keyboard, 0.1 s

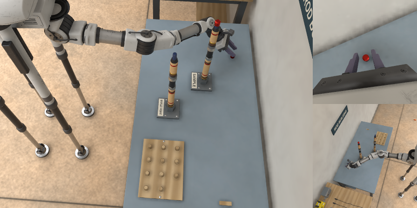R 408 1216 1014, 71 68 -19, -27 2 -96, 38. Base. Camera 1267, 0 87 49, 100 0 0

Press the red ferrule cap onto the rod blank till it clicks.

-
